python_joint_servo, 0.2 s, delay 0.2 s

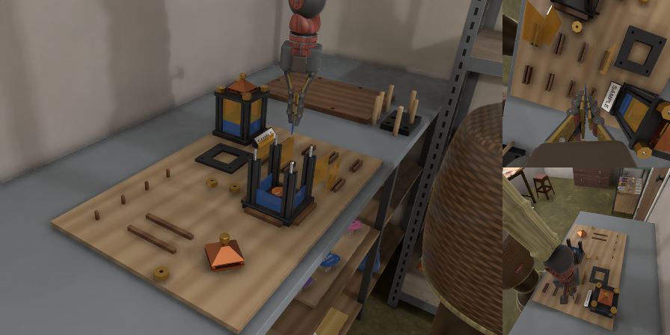R joints -2 21 38 92 0 29 -118, 572 22 106, 1 0 -100, 86 51 0, 2. Torso joints 321. Camera -21 871 546, 56 -66 -50, -74 -67 5
arm.servo_j([-0.040, 0.363, 0.656, 1.597, -0.002, 0.514, -2.067])
arm.gripper.move(0.002)
torso.move(0.321)

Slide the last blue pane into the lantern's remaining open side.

arm.servo_j([-0.119, 0.196, 0.606, 1.697, -0.006, 0.640, -2.305])
arm.gripper.move(0.000)
